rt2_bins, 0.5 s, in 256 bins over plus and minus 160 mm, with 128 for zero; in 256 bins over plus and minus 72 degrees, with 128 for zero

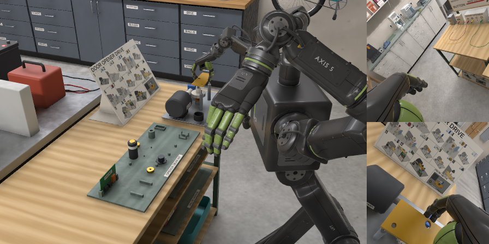R 222 -648 152, 0 1 -100, 91 -42 -1, 53, tips 16 12 125, 24 81 125, 6 81 125, -10 43 56, -22 42 51. L 269 414 509, 0 1 -100, -77 -64 -1, 96, tips 15 12 123, 21 -106 124, 4 -106 125, -13 -107 122, -28 -104 102. Base. Camera 385 1085 939, -3 -86 -51, -100 5 -1

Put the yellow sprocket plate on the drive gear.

0 130 130 127 128 128 128 152 127 128 128 128 128 128 128 128 128 128 128 128 128 128 128 128 128 128 128 128 128 0 128 128 128 128 128 128 128 128 128 128 128 128 128 128 128 128 128 128
